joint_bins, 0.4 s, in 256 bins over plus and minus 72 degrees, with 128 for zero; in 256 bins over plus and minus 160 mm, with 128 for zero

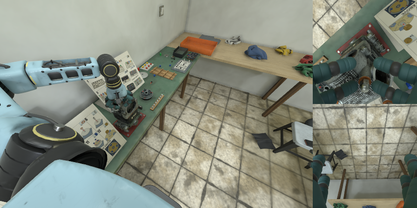R joints -13 92 31 128 90 -87 -51, 419 -340 1137, 34 0 -94, 0 100 0, 112, tips 19 -66 131, 19 66 131, -19 66 131, -19 -66 131. L joints 36 99 -42 126 93 -81 -9, 349 385 1022, 0 0 -100, -78 63 0, 20, tips 19 18 109, 19 -18 109, -19 -17 109, -19 17 109. Torso joints 768. Base. Head 31 49. Camera 119 41 1465, 56 34 -75, 52 -85 0

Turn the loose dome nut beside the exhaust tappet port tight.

128 128 128 128 128 128 128 255 128 128 128 128 128 128 128 128 128 128 128 128 128 127 129 128 127 127 141 42 128 127 128 128 129 128 128 128 128 128 128 128 128 128 128 128 128 128
